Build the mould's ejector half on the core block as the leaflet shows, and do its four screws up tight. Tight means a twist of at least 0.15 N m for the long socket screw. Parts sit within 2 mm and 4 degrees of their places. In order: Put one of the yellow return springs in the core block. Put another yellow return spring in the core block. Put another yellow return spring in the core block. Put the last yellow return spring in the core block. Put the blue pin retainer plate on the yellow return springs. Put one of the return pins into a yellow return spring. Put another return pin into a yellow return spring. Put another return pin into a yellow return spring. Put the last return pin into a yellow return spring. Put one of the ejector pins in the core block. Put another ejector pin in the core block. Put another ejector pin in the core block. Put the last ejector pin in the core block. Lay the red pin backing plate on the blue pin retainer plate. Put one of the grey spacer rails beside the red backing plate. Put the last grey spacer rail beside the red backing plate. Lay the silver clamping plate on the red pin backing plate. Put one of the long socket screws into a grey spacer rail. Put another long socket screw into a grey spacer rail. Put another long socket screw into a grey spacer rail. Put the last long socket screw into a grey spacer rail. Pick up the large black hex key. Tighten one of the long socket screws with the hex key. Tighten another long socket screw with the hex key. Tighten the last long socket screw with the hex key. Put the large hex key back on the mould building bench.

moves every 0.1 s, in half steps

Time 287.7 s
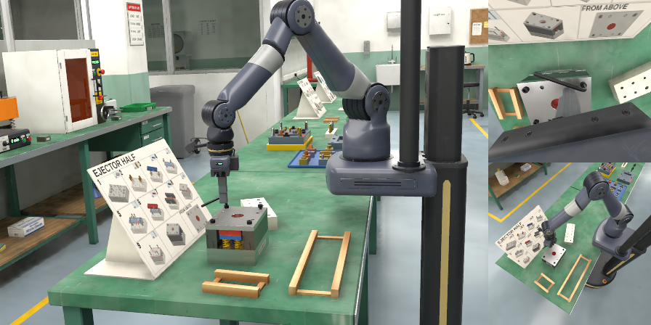C513 R479605601500600501507499600000e532489633

R470498573498516500500
R517498574500516500500
R555498559500518500500
R569498525500516502500
R568498492500516502500
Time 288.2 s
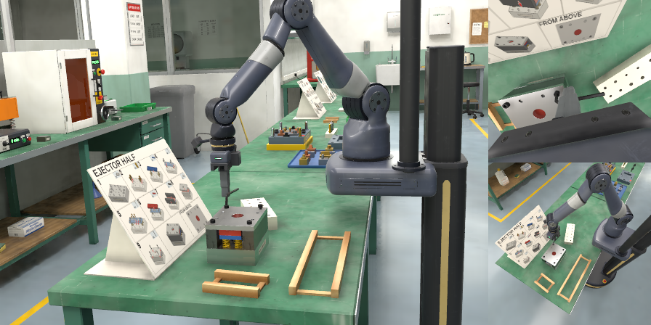C513 R484604615500600500522500597000e534483640

R550498470500516500500
R530498462500516500500
R515500466
R506500474
R502498483500500498500
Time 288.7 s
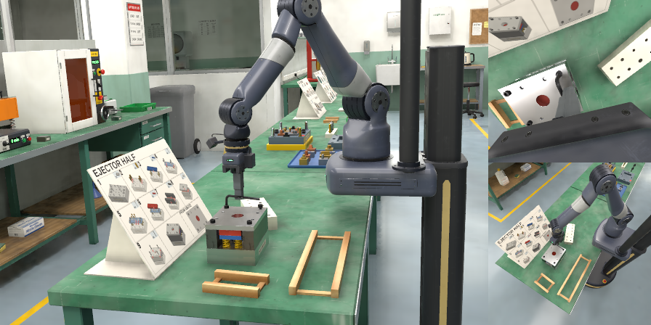C513 R491605607499600500532500595000e538482636

R501498487
R502498489
hold
hold
R503482505499502504500
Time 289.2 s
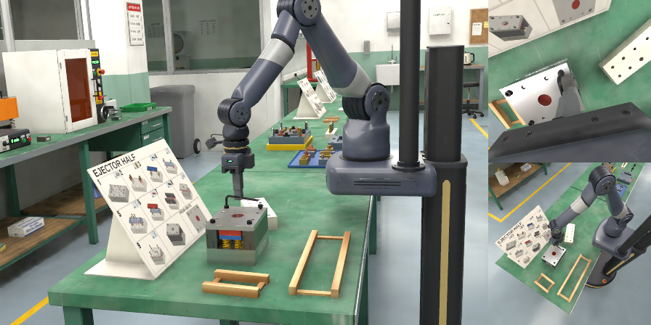C513 R491605606500600501533499594000e538482635

R502464516499504506520
R487462513500504508500
R470472505502504508500
R463486498503504505500
R465500498503502505500
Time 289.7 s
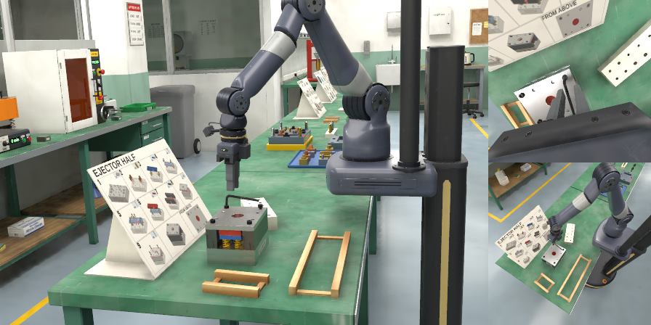C513 R487597608494600502536500593020e540479637

R477516499
R494526501
R500530502
R502528501
R502518501
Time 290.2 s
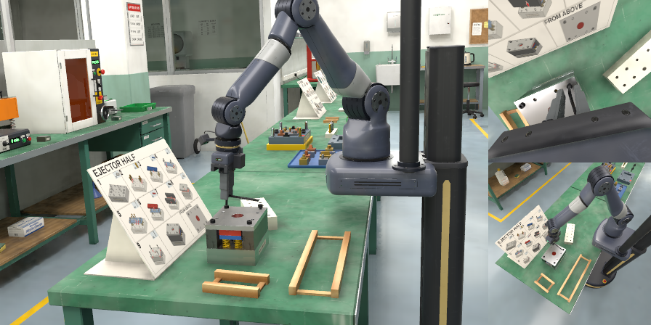C513 R483604607492600503537500593020e536484635

hold
hold
R502498501498500500496
hold
hold
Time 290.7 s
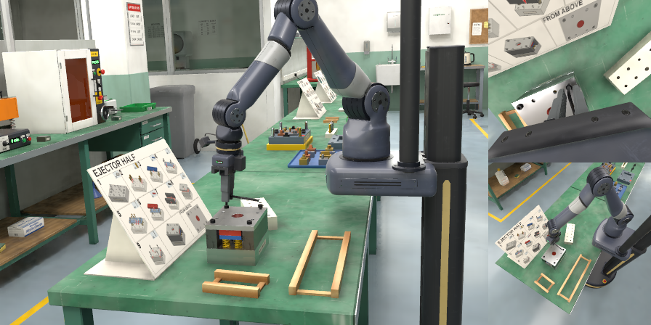C513 R483605607492600503537500593016e536484635

R500498500500500500496
hold
R502498501500500500497
R502498501
R502498501500500500497
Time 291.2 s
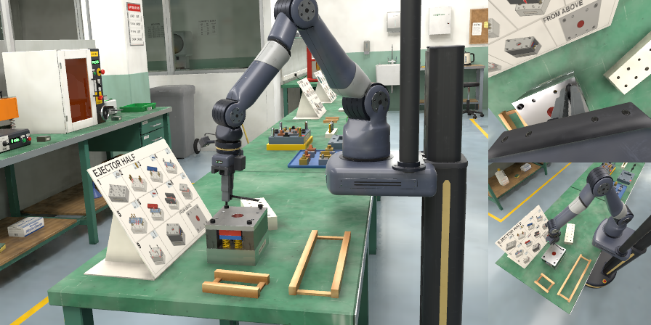C513 R483605607492600503537500593008e536484635

hold
hold
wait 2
R500490502500502500506
R504482501500504500500
R514474499500512498500
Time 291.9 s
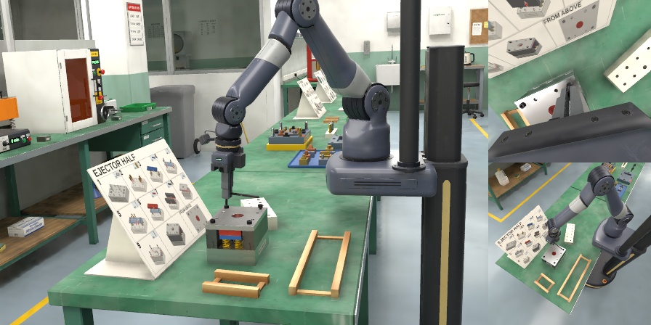C513 R483603607493600503540500592006e536483636

R530476495499520496500
R551484488497526497500
R568494484497530495500
R574498483496530493500
R570500484494528493500
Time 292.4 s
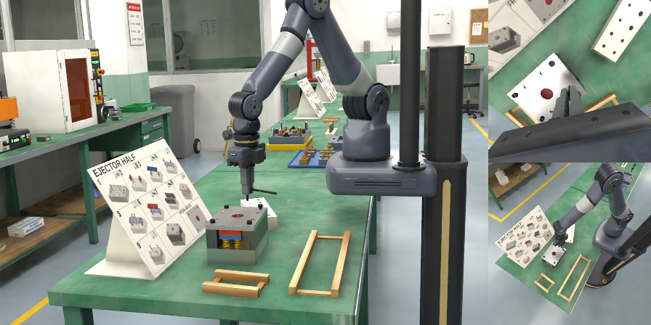C513 R499600603498600502562500579006e544478635

R555504487495522497500
R535508492498514499500
R516506496500508498500
hold
hold
hold
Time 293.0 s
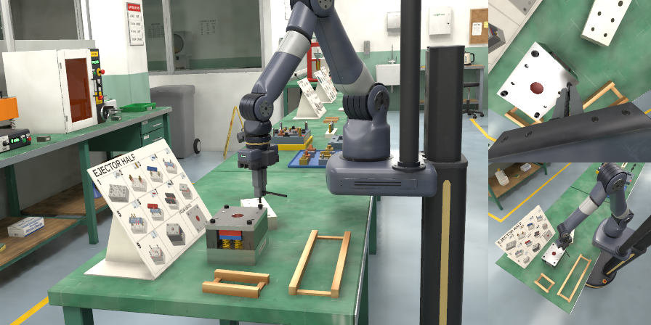C513 R505602601500600500569500572006e546477634

R500498502500500500490
hold
hold
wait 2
R502500501498498500500
R502500501498496500500
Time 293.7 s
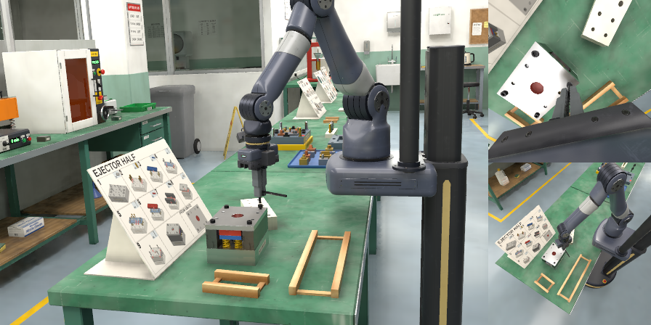C513 R505602601500600500569500573005e546477634

R500500502500496500500
R500500502500496500500
R500502502500496500500
hold
R502502501500498500500
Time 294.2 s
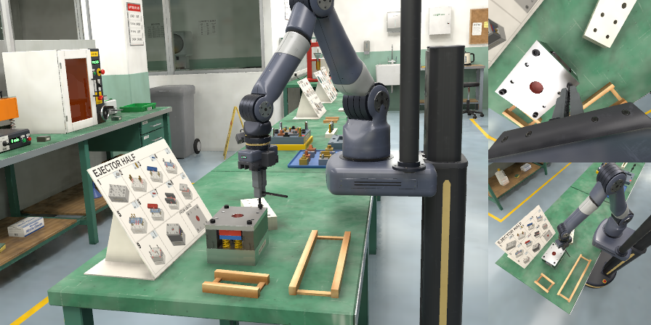C513 R505602601500600500566500575005e546477634

hold
R502502501500504500500
R500502502500508500500
R500502502500508500500
R500502502500508500500
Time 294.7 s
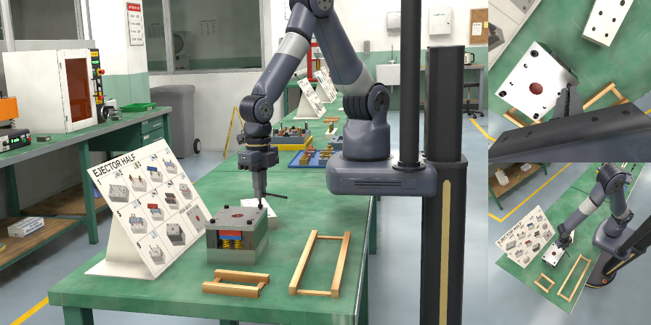C513 R505603601500600500569500572005e546478633

R500502502500506500500
hold
hold
R500500502500496500500
R500500502500492500500
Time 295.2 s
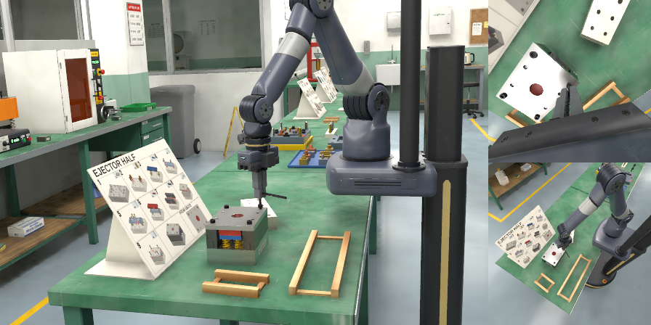C513 R505603601500600500570500571005e546478633

R500500502500488500500
R500502502500488500500
R500502500500490500500
hold
R502502501499502502500
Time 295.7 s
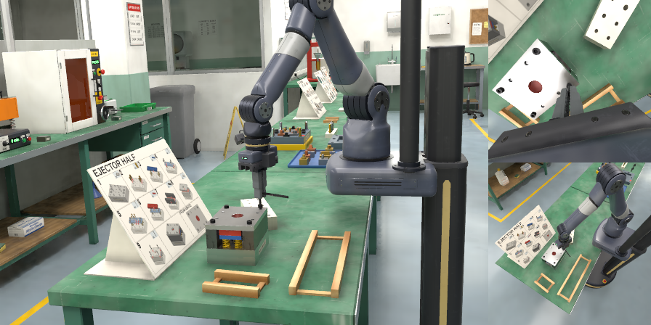C513 R505603601500600501564499577005e546478633

R502502501499508502500
R503502503500512500500
R501502504500514498500
R501502504500514500500
R501502504500510500500
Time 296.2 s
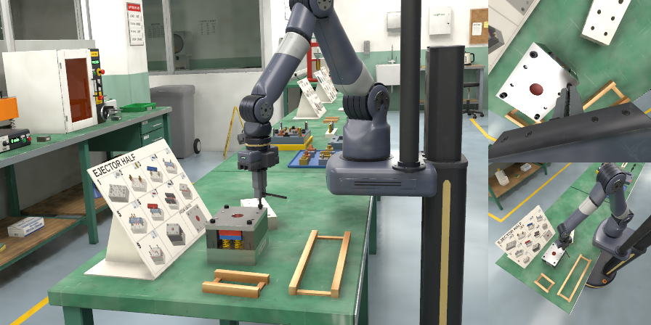C513 R505603601500600500570500571005e546478633

hold
R499502502500500500500
R498502500500494500500
R500502500500488500500
R500504502
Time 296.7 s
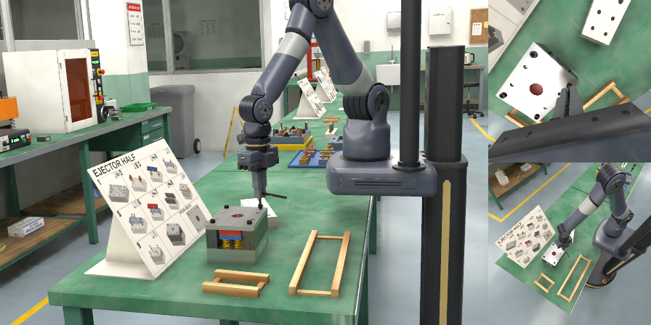C513 R505603601500600500569500572005e546478633

hold
hold
R500502502
R500500502500498502500
R500500502500492502500
R500502502500484500500
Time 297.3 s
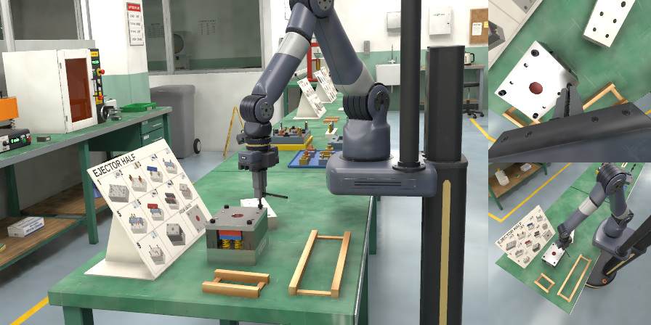C513 R505603601500600500567500574005e546478633

R500502502500484500500
R500502502500488500500
R502502501
R502502501498502500500
R503502503498510500500
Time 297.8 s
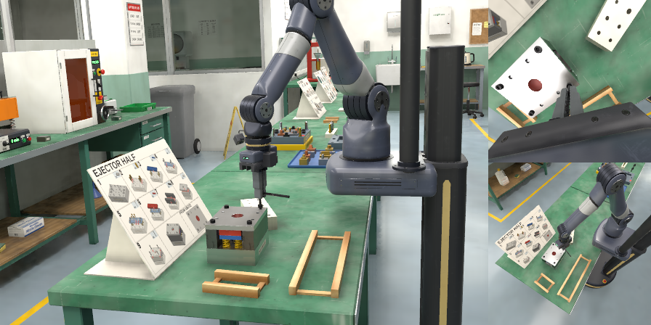C513 R505603601499600500560500580005e546477633

R503502503500514500500
R501502504500518500500
R501502504500522500500
R499502504500520500500
R499502502502518500500
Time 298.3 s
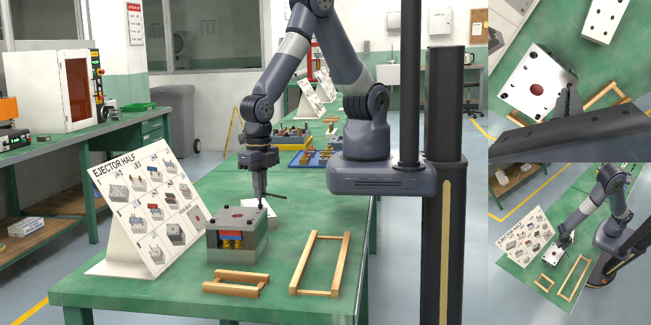C513 R505603601499600500572501569005e546477634

R498502500502512500500
R500502500500506500500
R500502500498498500500
R502502500498492500500
R502502501500486500500
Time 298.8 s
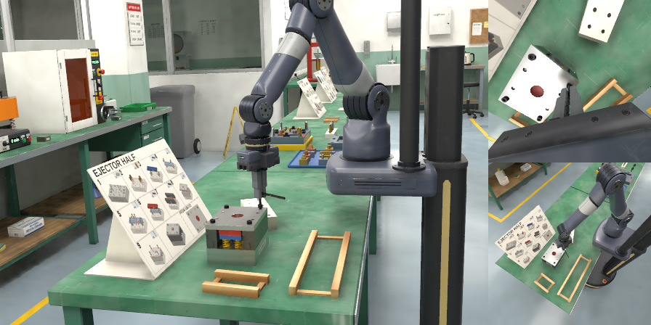C513 R505603601500600500574500567005e546478633

R504502501500482500500
R503502503500480500500
R503502505498480500500
R501502506500484500500
R501502504500488500500
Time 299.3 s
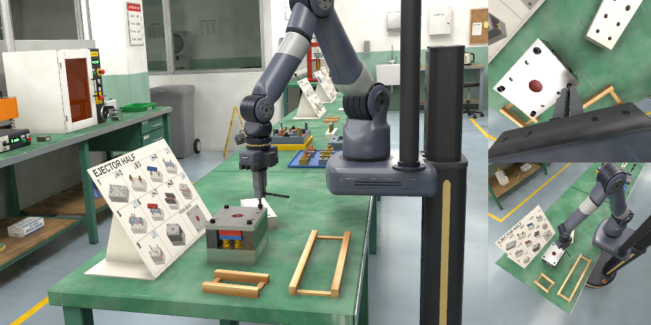C513 R505603601499600500562501579005e546477634

R499502504
R499502502500502500500
R498502500502508500500
R498502499500514500500
R500502498500520500500
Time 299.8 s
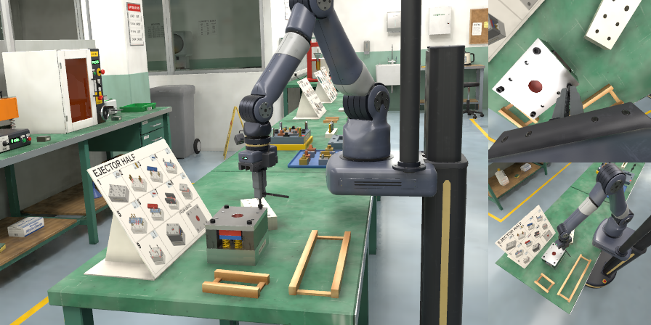C513 R505603601500600500564500577005e546478633

R502502500500522502500
R504502499499520502500
R504502501498518500500
R505502503498512499500
R503502505
